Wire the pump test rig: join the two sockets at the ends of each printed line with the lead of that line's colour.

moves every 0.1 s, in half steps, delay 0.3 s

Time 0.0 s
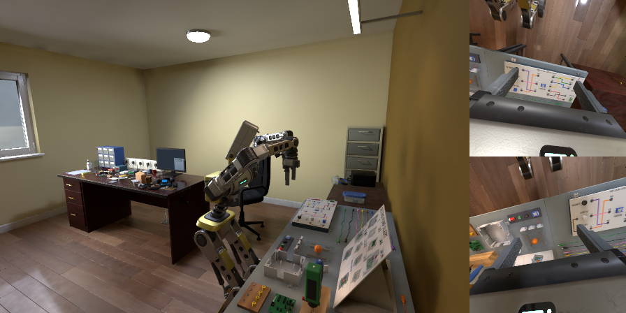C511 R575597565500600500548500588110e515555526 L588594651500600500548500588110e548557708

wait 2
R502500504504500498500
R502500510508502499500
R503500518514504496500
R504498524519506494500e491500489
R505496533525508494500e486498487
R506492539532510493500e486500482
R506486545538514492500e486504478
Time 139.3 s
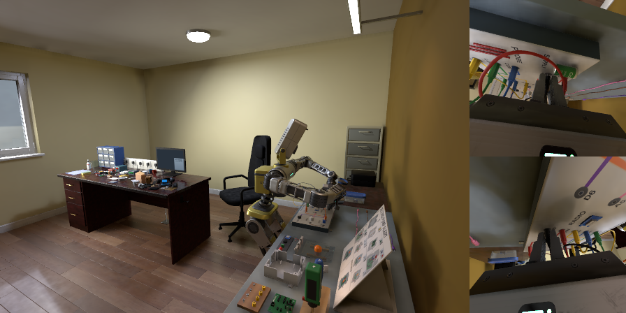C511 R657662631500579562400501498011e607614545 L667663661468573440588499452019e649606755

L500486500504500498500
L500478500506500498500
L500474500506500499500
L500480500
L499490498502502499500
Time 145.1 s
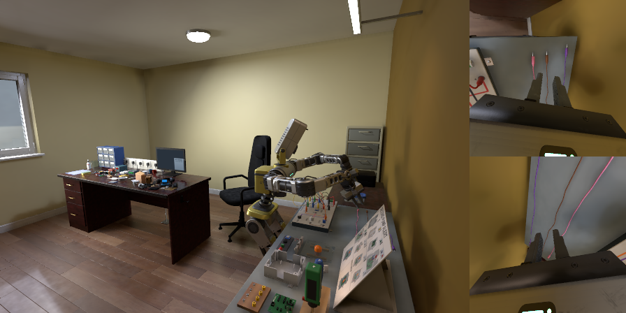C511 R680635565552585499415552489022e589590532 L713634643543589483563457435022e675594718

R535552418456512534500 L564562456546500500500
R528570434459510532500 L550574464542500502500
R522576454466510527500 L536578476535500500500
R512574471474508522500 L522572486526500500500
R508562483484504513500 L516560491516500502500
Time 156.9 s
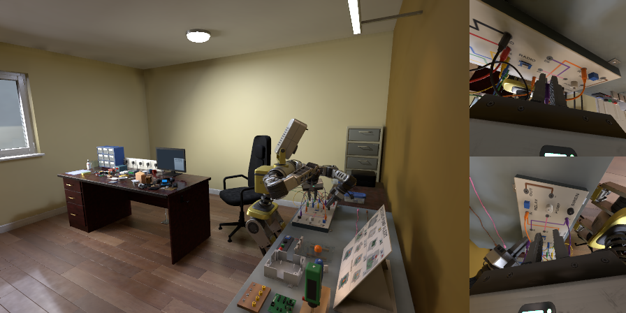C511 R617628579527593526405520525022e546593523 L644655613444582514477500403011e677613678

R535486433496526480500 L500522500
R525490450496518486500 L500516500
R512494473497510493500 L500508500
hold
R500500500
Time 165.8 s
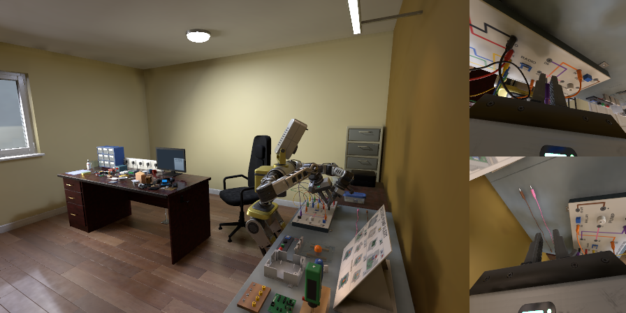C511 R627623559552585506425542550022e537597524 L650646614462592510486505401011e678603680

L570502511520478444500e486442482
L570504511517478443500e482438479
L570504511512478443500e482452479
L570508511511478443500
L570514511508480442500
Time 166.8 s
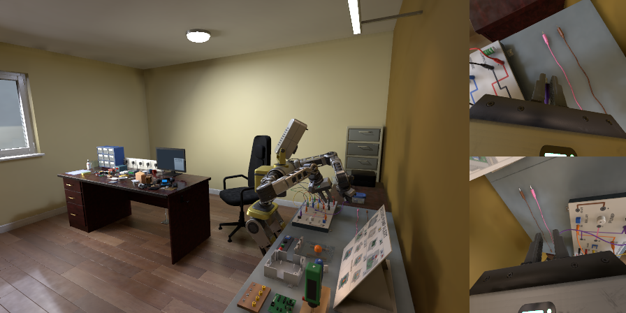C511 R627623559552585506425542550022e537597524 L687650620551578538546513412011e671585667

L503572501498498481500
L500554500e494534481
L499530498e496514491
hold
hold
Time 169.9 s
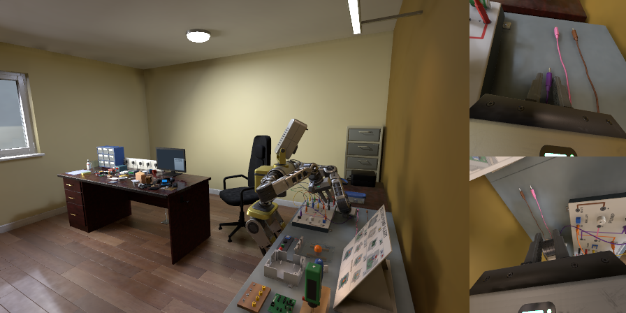C511 R627623559552585506425542550022e537597524 L686671617553560559574501433022e663605649

L500500500
hold
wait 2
L500498500
L497486499
L496470500498502501500e503474503
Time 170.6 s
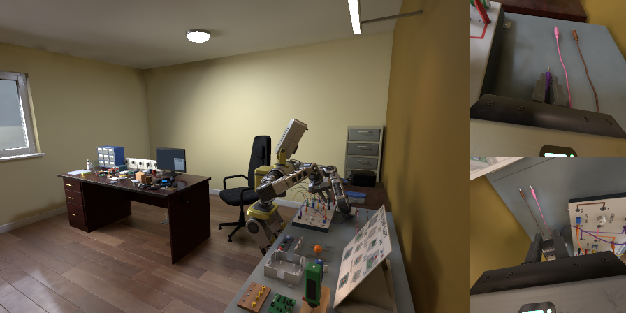C511 R627623559552585506425542550022e537597524 L686671617553560559574501433011e663605649

L493454499492506506500e508444514
L493444499486510513500e516430532
L491436499477518523500e528426562
L491432499467526529500e538432588
L489432500461530532500e536440606
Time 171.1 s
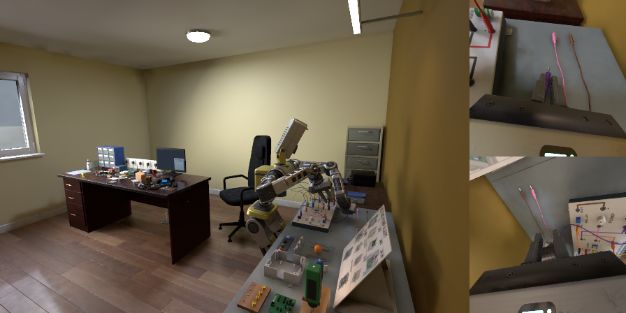C511 R627623559552585506425542550022e537597524 L685661617553566553571500430011e665595652

L488434498461532532500
L482436499464534533500
L476440499467538534500
L464448496472540536500
L448460496477540538500
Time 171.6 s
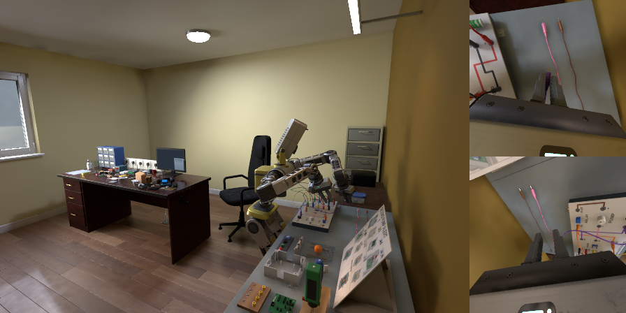C511 R627623559552585506425542550022e537597524 L681643616539591513549491414011e674581679

L438480496485540541500
L431496497493540544500
L430506493500540546500
L432508494507538547500
L432510494511536547500e504528464
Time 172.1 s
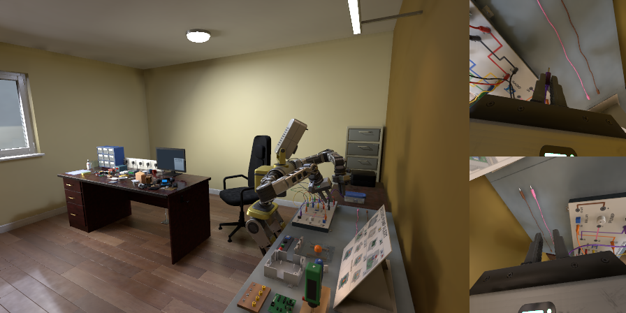C511 R627623559552585506425542550022e537597524 L667634616502599486519486403011e677585694

L432514494514534548500
L439528495516532548500
L448546496515530546500
L466562497511524537500
L484572498506514524500
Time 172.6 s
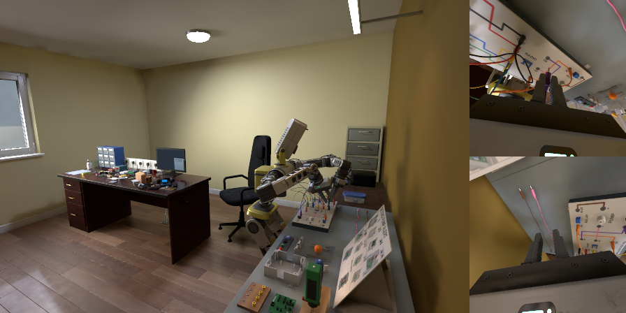C511 R627623559552585506425542550022e537597524 L649638614456590503489498401011e678596684

L496566500503506512500e497536488
L498552501e498522501
L500528500
hold
hold
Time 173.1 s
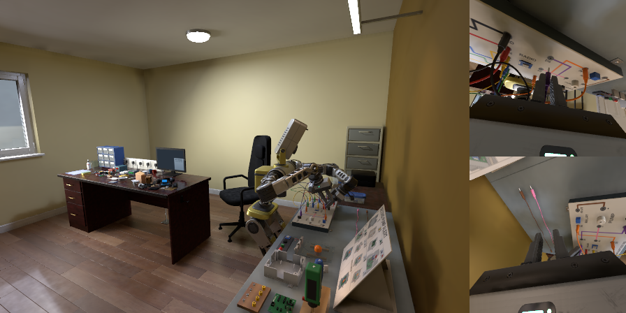C511 R627623559552585506425542550022e537597524 L644655614440578515477500403011e677609678

hold
hold
hold
hold
hold
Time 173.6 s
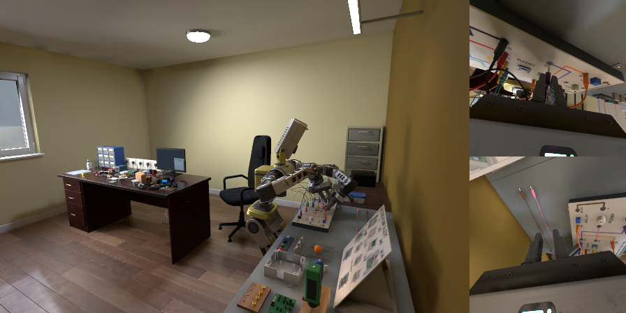C511 R627623559552585506425542550022e537597524 L644656614440579514477500403011e677609678

hold
hold
hold
hold
hold
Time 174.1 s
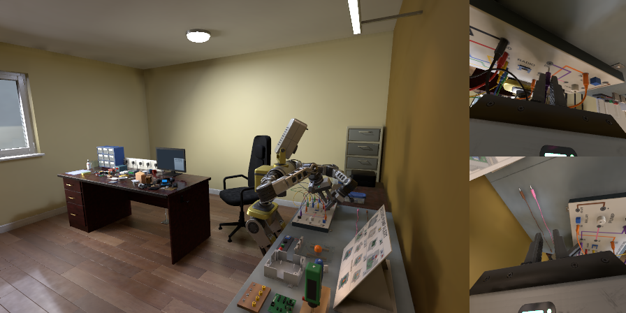C511 R627623559552585506425542550022e537597524 L644656614440579514477500403011e677609678

hold
hold
hold
hold
hold
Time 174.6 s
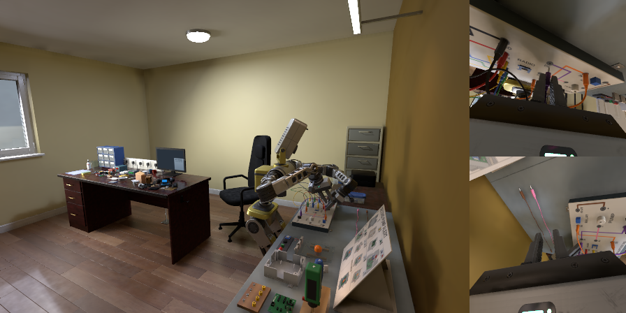C511 R627623559552585506425542550022e537597524 L644656614440579514477500403011e677609678

hold
hold
hold
hold
hold
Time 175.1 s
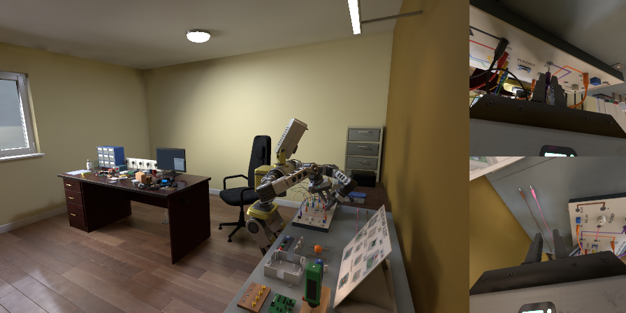C511 R627623559552585506425542550022e537597524 L644656614440579514477500403011e677609678

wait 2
L502504499
L503508501
L503510501
L502510499497500499500
L500510500
L500510500500500500500
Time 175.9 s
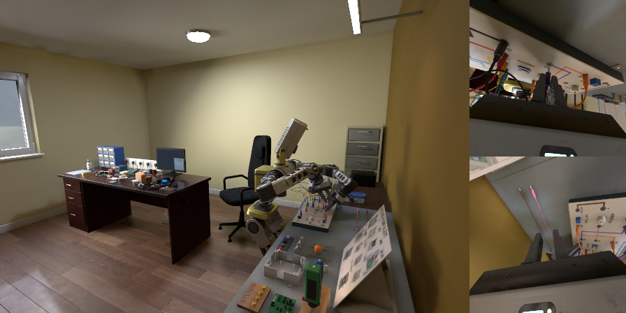C511 R627623559552585506425542550022e537597524 L644657614440579514477500403011e677610678

L500512500
L500512500
L500514500
L500516500
L500516500
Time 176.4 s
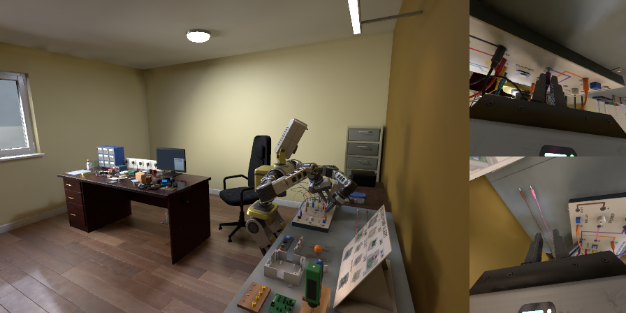C511 R627623559552585506425542550022e537597524 L645660614440579514477499403011e677612678

L500520500
L500522500
L500522500
L500518500
L500516500
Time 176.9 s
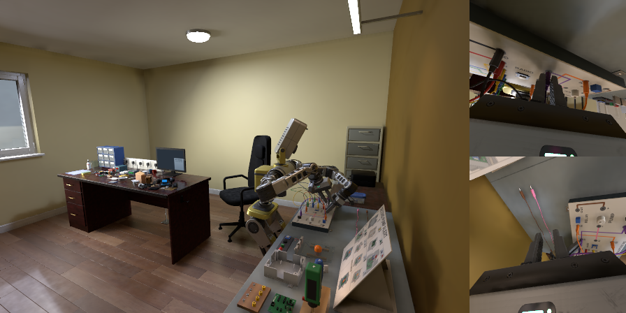C511 R627623559552585506425542550022e537597524 L645662614440578514477499403011e677613678

L500512500
L500508500
L500502500
L500500500
L500498500
hold
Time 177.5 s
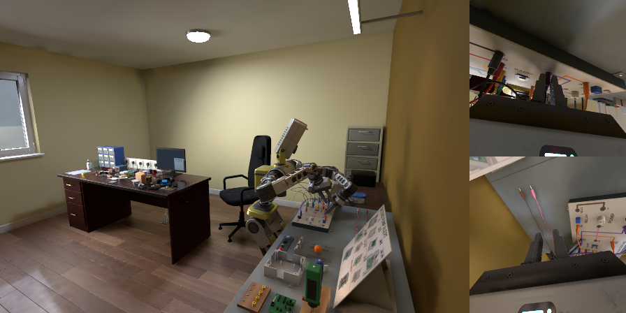C511 R627623559552585506425542550022e537597524 L644662614440579514477500403011e677613678

hold
L500498500500500500511
hold
hold
hold
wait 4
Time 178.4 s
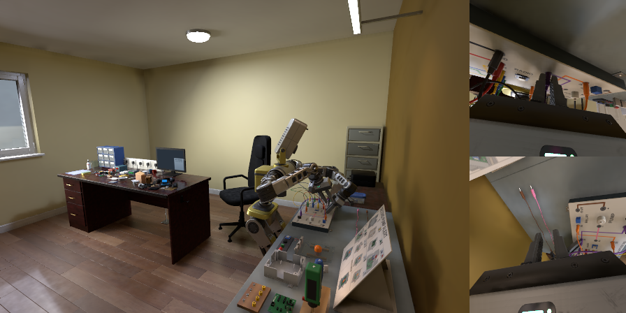C511 R627623559552585506425542550022e537597524 L644662614441579514477499403022e677613678

R502502499 L504496498
R507504497499500503500 L512486497
R513508495496500506500 L522470495e501476493
R519512494495502509500 L530450494
R527514491491502510500 L532432493502496490500
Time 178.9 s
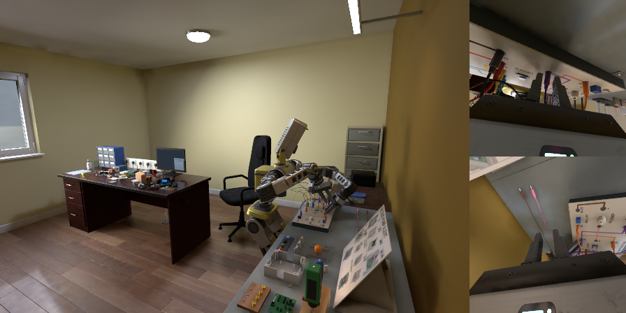C511 R628623559551586506424542550022e538596524 L646660613440579514477500403022e677612678

R532516489489502515500 L530420494505488472500
R536520487488502518500 L532418497509482455500
R539522485485502521500 L540428507510476446500e492410508
R541526485482504525500 L548448516508474447500e491418519
R543528484481504528500 L558468525506472447500
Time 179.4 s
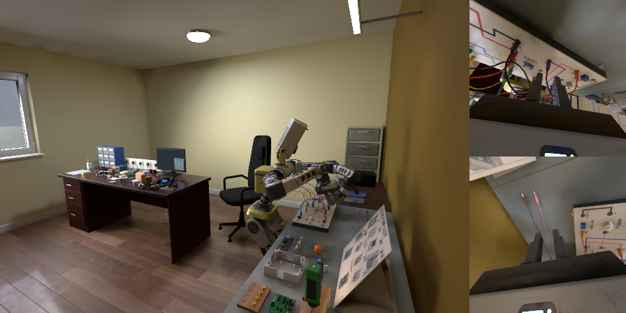C511 R635627556540591498420536548022e552593523 L654642612456589513485507401022e677597677

R543530484479504528500 L565486531506472447500
R541534485478504531500 L570496531506470447500
R538536486478504531500 L571502535505466450500
R536540487479504528500 L575504538506464452500
R532544489479504528500e577498539 L580506540506462454500
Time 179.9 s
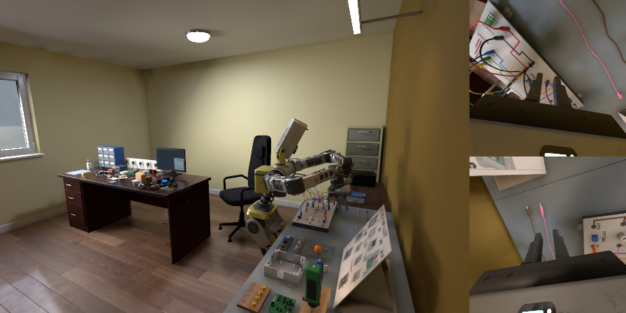C511 R647635552515597480414522546022e576589527 L670634619501599513517513402022e675581683

R530548489479502528500 L587512541510458457500
R526548489481502526500 L589528545512454462500e499500492
R520548491483502522500 L585552542513454469500e502514480
R517544493486502519500 L571570535513458475500
R514540496489502515500 L550580525513464479500
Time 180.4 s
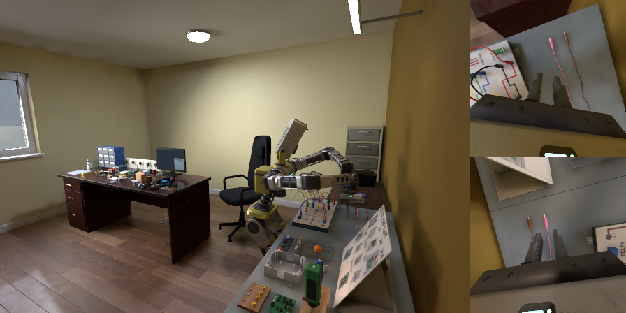C511 R656649548486591460411506546022e598590538 L695639631534589531560504420022e674578686

R512534497493502509500 L530576515509474485500
R507528497 L518562507505486491500
R506518498498500501500 L510540504503494497500
R504508498 L503518503
L500504500
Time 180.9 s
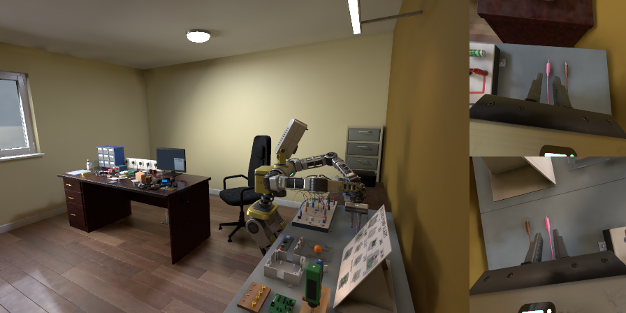C511 R659658547476586455412500547022e607596545 L705656636537580547578500438022e676589678

hold
hold
R494512492494500502504 L505512507507502495507
R489524485486502508500 L511524515513504490500
R487534479481502512500 L516532517516504487500
R486534478479502511500 L518534521517504484500
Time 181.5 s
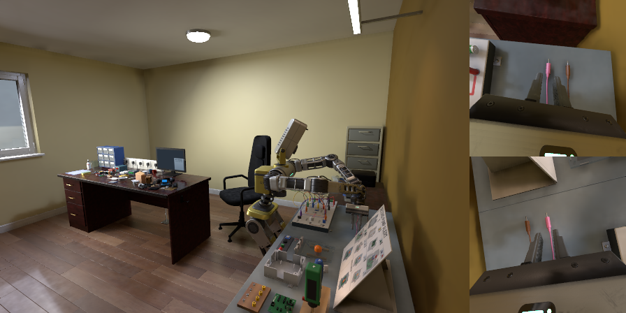C511 R659659547476585454412500547022e607597545 L706659636537580548579500439022e676591677

R486532478481502510500 L515532520517502484500
R490528481482502510500 L513528516516502487500
R492522486486502508500 L512522512513502490500e495516478
R494516492491500504500 L508516508508502494500e496508484
R495508493494500502500 L504508505505502496500
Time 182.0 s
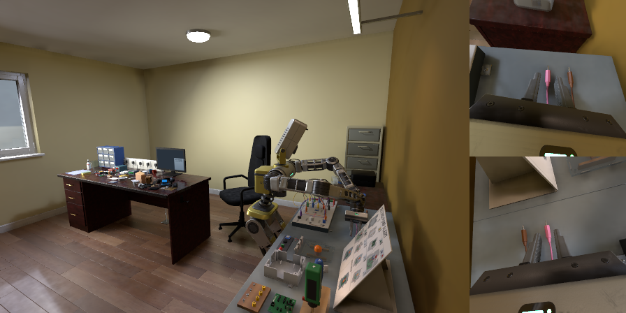C511 R655668541467573441413500549026e611603549 L710667641548566558577500436029e675597672

R499504498
L500500500500500500500
hold
R500500500500500500474 L500500500500500500471
hold
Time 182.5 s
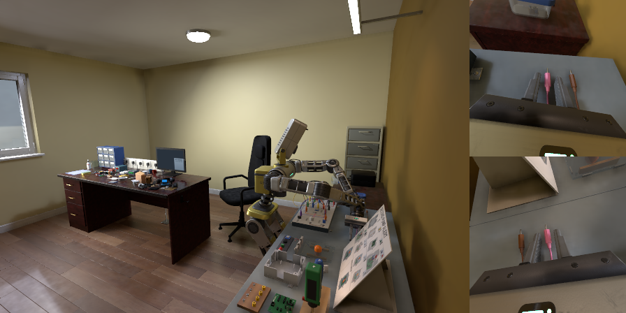C511 R654671539464568436413500549026e612605550 L711670643552560561576500435029e675598670

hold
hold
hold
hold
R500496500 L499498498
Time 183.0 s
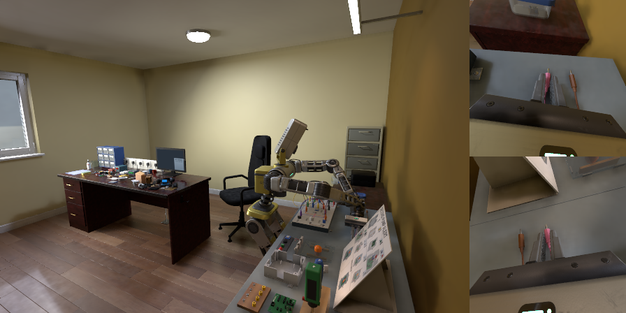C511 R654671539464568436413500549011e612605550 L711670643552560561576500435011e675598670

R502486504 L497490497
R503472507502500499500e501476502 L495476493498500501500
R508452514510494498500 L493460490496500502500
R512434517518488497500e484442487 L494446485492502501500
R510422519532480493500e468430475 L490430482484506503500
R509416522542472491500e451434462 L489416479476508504500
R507416527545466489500e441446458 L483408475466508506500
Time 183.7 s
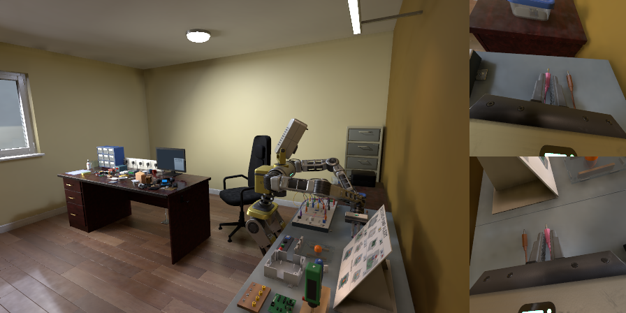C511 R656663542467571439411498546011e611597549 L710664641552562559576499435011e675593671

R504422531545464488500 L474408474461510506500
R493432540545460488500 L451420473458512509500
R481444552544458490500 L427436472455512512500
R467464560541456494500 L407464476456512519500e496480567
R456482566538454497500 L396488479456512525500e499496564
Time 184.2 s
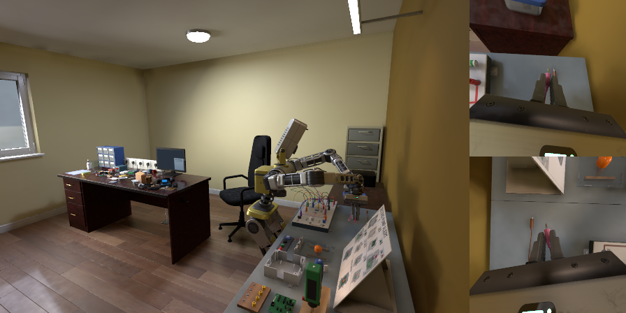C511 R657641549489593464402495517011e596584538 L705641635553578534570483431011e674578687

R451498569538452501500 L392502481457510531500e502512560
R449504569535452507500 L394508482461508536500
R447506570532452515500 L397510483466508543500
R447508570531452522500 L400510484469510546500
R448508568531454526500e517516504 L402510485473510549500
